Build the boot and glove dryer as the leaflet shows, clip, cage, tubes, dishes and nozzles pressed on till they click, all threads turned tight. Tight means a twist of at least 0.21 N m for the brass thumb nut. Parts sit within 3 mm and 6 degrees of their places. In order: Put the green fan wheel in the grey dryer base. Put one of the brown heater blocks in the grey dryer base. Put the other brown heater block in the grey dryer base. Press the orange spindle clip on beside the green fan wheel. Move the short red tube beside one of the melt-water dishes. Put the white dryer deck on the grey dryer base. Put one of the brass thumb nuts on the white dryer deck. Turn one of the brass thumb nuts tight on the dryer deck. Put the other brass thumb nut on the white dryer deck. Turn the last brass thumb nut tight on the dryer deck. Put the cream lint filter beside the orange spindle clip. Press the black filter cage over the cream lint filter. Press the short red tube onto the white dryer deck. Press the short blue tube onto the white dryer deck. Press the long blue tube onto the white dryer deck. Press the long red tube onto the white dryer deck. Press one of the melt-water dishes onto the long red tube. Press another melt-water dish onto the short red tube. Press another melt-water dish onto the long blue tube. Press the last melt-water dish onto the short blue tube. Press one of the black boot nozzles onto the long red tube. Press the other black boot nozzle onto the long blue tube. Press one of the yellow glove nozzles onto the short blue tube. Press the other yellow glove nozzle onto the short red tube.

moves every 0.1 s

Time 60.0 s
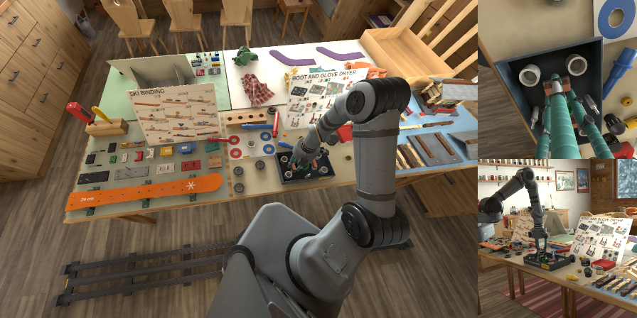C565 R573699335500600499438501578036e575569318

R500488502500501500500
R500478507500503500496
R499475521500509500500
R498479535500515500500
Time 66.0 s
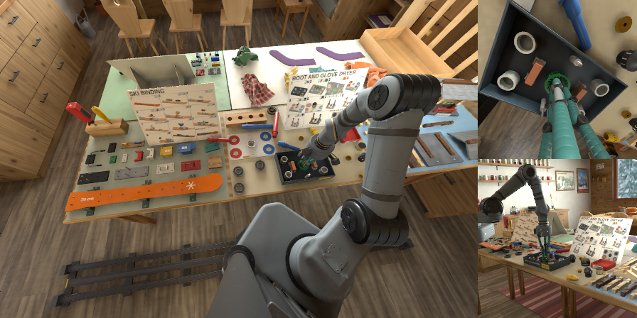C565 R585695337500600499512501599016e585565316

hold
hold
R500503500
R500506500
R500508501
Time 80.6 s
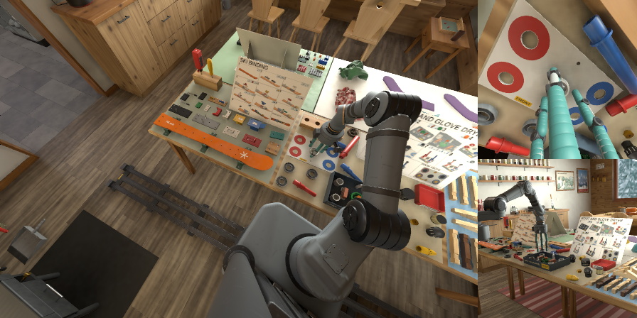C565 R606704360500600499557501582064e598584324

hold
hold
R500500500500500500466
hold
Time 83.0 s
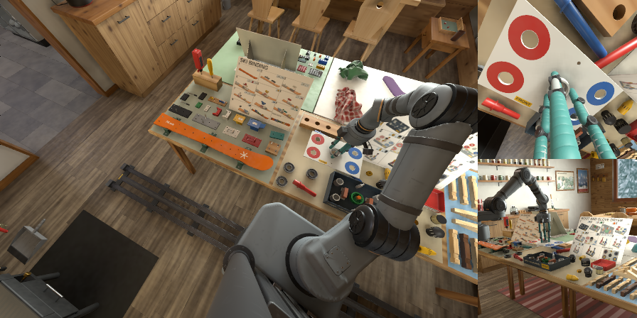C565 R622682345499600500557500582046e606565307

R536498468
R537498467
R537498468
R537498468
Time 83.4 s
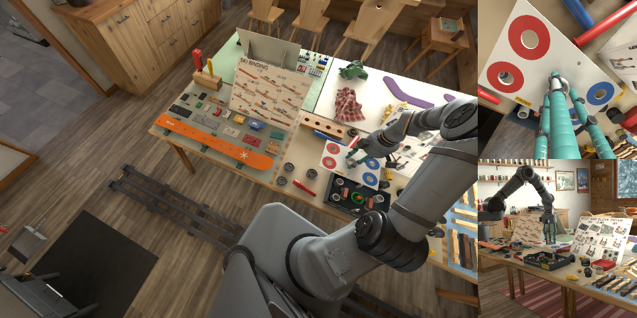C565 R639681331499600500557500582046e617564298

R536498468
R534499469
R529499474
R521498482
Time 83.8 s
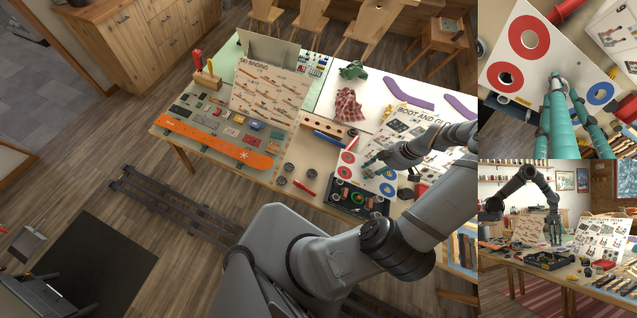C565 R653681319499600500557500582046e626564288

R512499490
R505499496
hold
hold
hold
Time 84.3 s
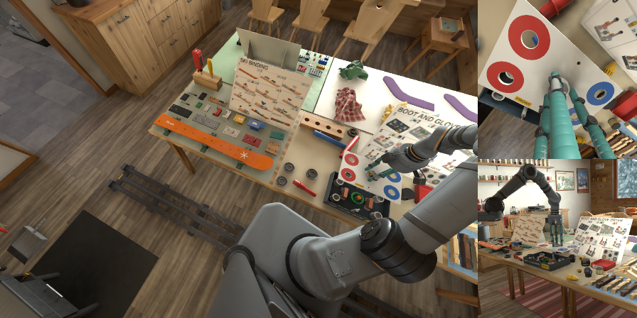C565 R655681317499600500557501582046e628564286

R494500490
R488501478
R482501466
R479502460
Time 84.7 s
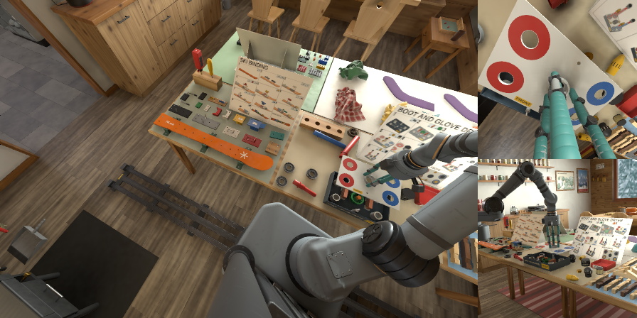C565 R650681308500600500557500582046e626560281

R480504462
R483506468
R489510480
R495513491
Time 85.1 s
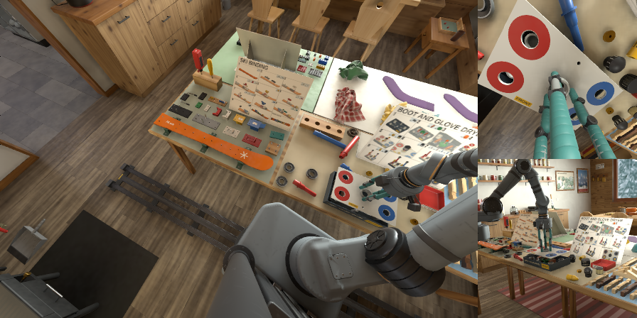C565 R643684295500600500557500582046e626557275

R498512497
R499509500
R500504500
hold
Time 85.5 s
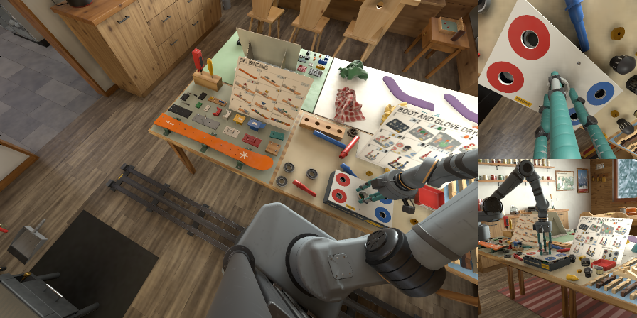C565 R643689294499600500557501582046e628560277

R500499500
hold
R500500500
R500505500
R500509500
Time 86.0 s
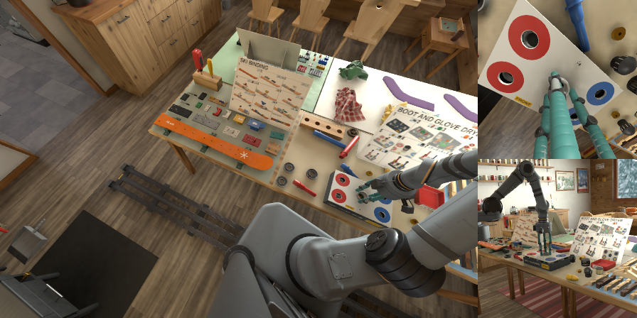C565 R643690294499600500557501582046e628561278

R500509500
R500506500
R499503500
R499503500500500500511
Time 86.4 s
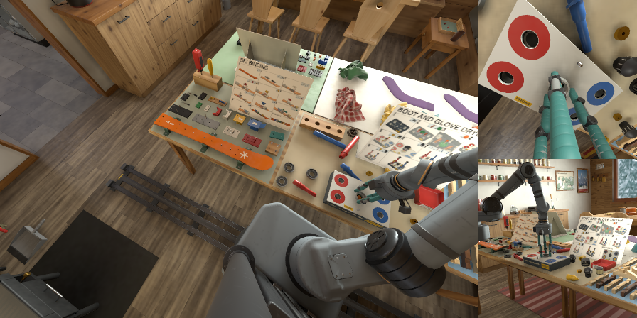C565 R643692294500600500557501582046e630563279

hold
hold
hold
R500500500
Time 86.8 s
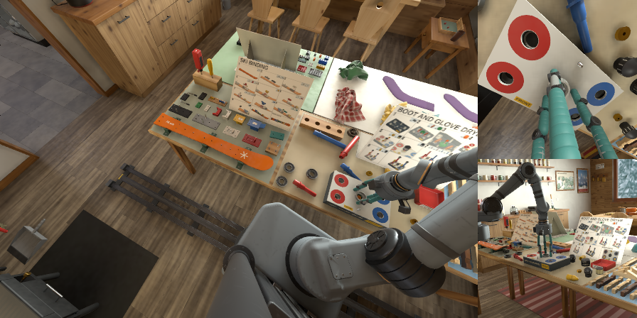C565 R643693294499600499557501582057e630563279

R501490501
R504480505500500500487
R513479514
R523484525
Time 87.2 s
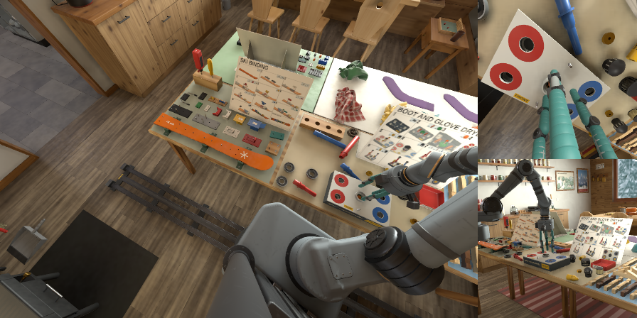C565 R647685299499600500557501582051e628559278

R530494533
R532503535
R532509535
R532511535
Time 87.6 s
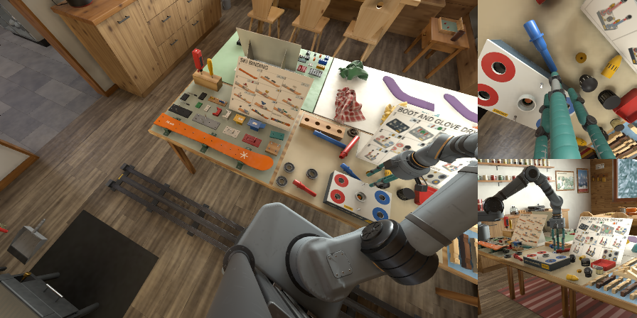C565 R661687314498600499557502582044e633567285

R531512534
R529514532
R523516524
R515515516
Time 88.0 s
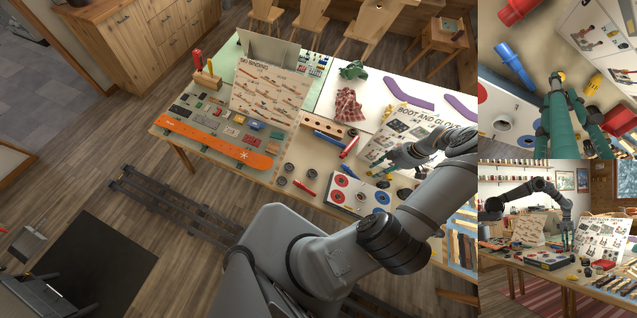C565 R671693326498600499557502582044e638582294

R507509507
R502502502
hold
R500500500
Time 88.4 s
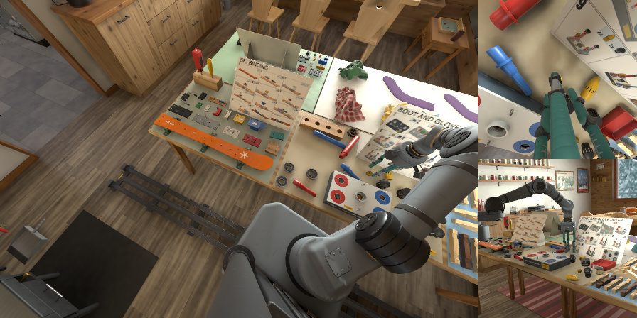C565 R673694328499600499557501582044e639585295

R500502500
R500511501
R500521501
R500524501
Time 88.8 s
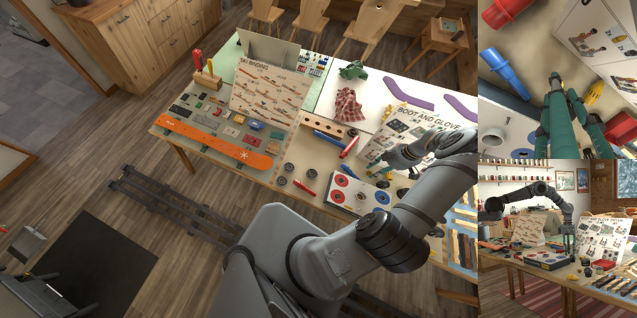C565 R672701328499600499557501582044e640588296

R500521500
R500512500
hold
hold
R500500500500500500466
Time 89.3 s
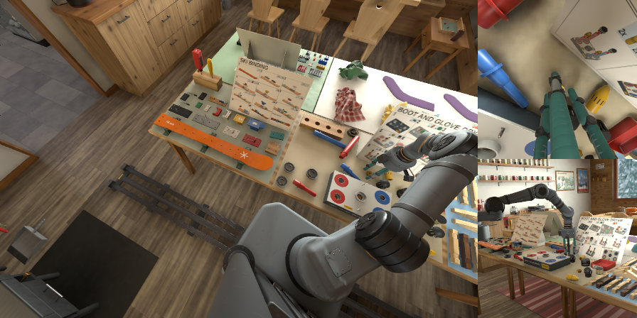C565 R673705328499600500557501582044e641592297

hold
hold
hold
hold
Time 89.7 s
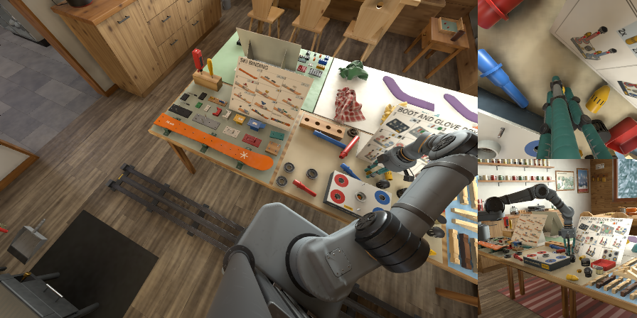C565 R673705328499600500557501582026e641593297

hold
hold
hold
R499498500
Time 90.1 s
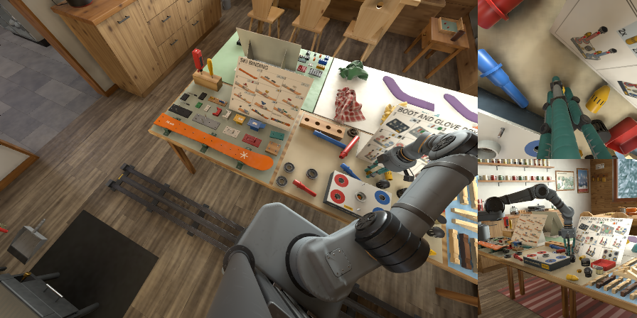C565 R673705328499600500557501582025e641593297

R499489499
R497478497500499500500
R489470491500496500500
R481467484500494500500
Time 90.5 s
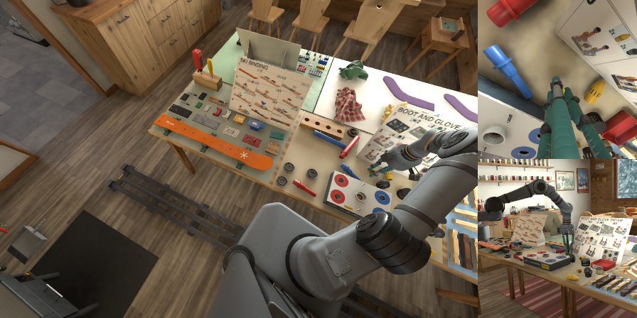C565 R670697326500600500555500584025e638584294

R474470479500492501500
R469477474499489501500e484468479
R467484473499488501500
R467488473499489502500
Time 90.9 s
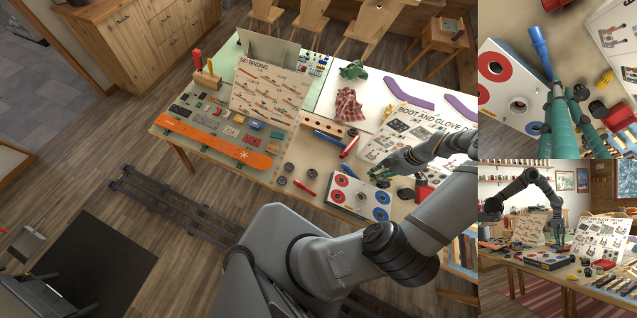C565 R658685316501600500541499591025e631567286

R475496480499492502500
R484504487499495501500
R492505494
hold
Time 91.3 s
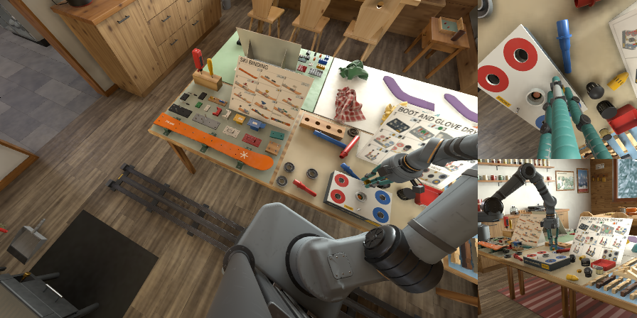C565 R650685309499600500534500594025e628563282

hold
hold
R501503500
R501507500
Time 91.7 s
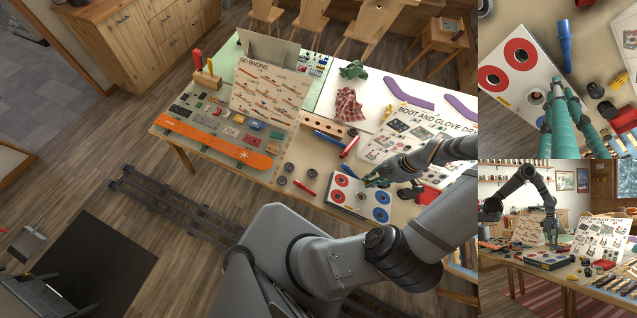C565 R650686309499600499534501594025e628564283

R500508500
R500508500
R500505500
hold
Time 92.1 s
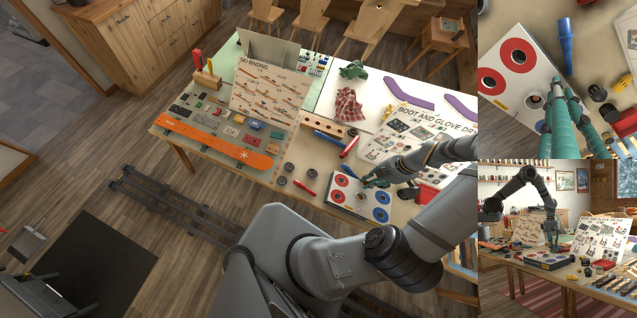C565 R650689309499600499534501594025e629566284

hold
R499504499
R500507500500503500500
R500505500500521500500
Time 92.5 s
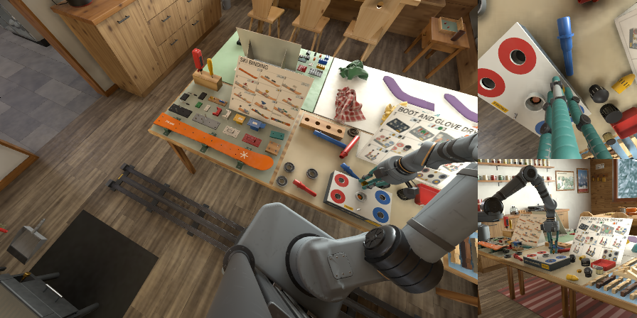C565 R650690309499600500536501593025e630567284

R500501500500541500500
R499500500500549500500
R499500500500550500500
R499500500500550500500
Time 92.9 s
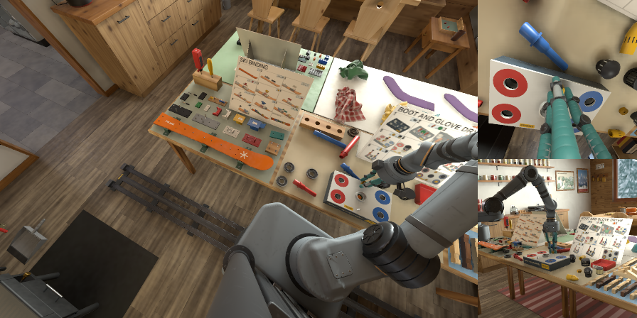C565 R650691309500600499587501549025e630566286

R499501500500550500500
R499501500500550500500
R499501500500550500500
R499501500500550500500
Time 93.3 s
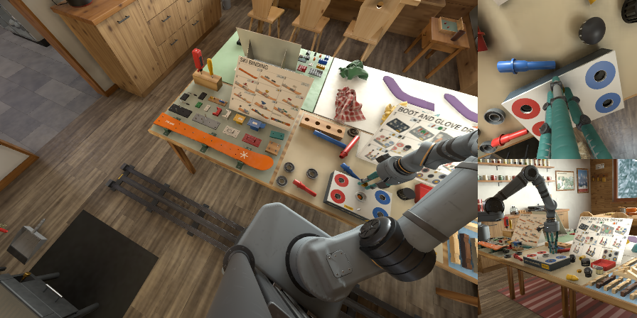C565 R650691309500600499597500475025e630566287

R499501500500550500500
R499501501500550500500
R499501501500550500500
R499501501500550500500
